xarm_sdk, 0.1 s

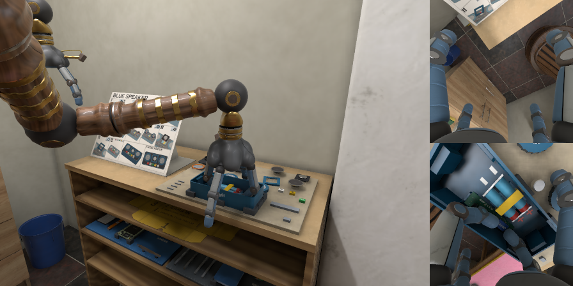R 543 -368 25, 4 -1 -100, -20 -98 0, 20, tips 0 -20 163, 116 0 177, 0 20 163, -117 0 177. L 610 297 261, 0 0 -100, 0 -100 0, 195, tips 0 110 179, 110 0 179, 0 -110 179, -110 0 179. Camera -52 -509 373, 91 29 -29, 30 -95 1
right.set_servo_cartesian([543.5, -367.5, 25.3, 179.9, -2.3, -11.8])
right.set_gripper_position(88)
right.move_thumb(0.0, -20.1, 162.6)
right.move_index(115.6, 0.1, 176.9)
right.move_middle(-0.2, 19.7, 162.8)
right.move_ring(-116.9, -0.2, 177.0)
left.set_servo_cartesian([609.7, 296.6, 261.5, 180.0, 0.1, 0.0])
left.set_gripper_position(850)
left.move_thumb(0.0, 109.8, 178.8)
left.move_index(109.9, 0.0, 178.8)
left.move_middle(0.0, -109.8, 178.8)
left.move_ring(-109.8, 0.0, 178.8)

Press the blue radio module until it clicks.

right.set_servo_cartesian([543.1, -366.9, 28.0, 179.9, -2.3, -11.8])
right.set_gripper_position(102)
right.move_thumb(0.0, -21.4, 162.6)
right.move_index(135.6, 0.1, 165.9)
right.move_middle(-0.2, 21.7, 162.9)
right.move_ring(-133.9, -0.2, 167.0)
left.set_servo_cartesian([609.7, 296.5, 261.5, 180.0, 0.0, 0.0])
